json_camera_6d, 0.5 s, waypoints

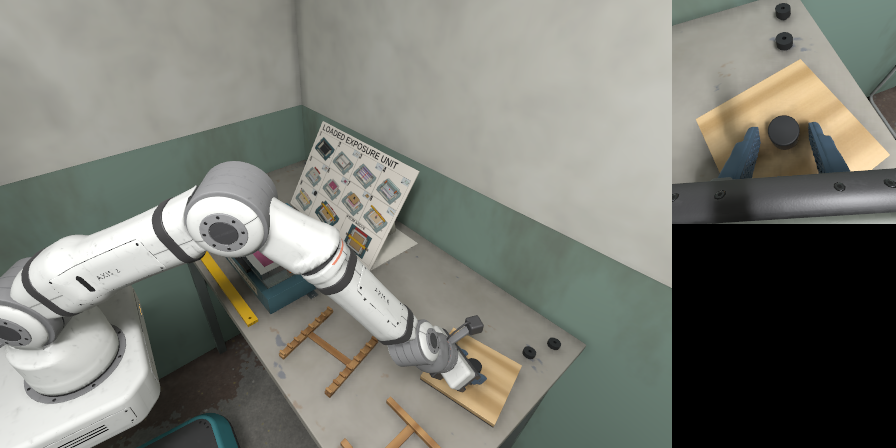R 276 292 764, 66 41 63, 36 56 -74, 50. Base. Camera 735, -1 -79 -61
{"arm": {"position": [0.276, 0.292, 0.764], "rotation": [0.664, -0.714, -0.224, 0.356, 0.564, -0.745], "gripper": 0.050}, "base": [0.000, 0.000, 0.000]}

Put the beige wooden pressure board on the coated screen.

{"arm": {"position": [0.278, 0.294, 0.766], "rotation": [0.663, -0.714, -0.224, 0.356, 0.564, -0.745], "gripper": 0.010}, "base": [0.000, 0.000, 0.000]}
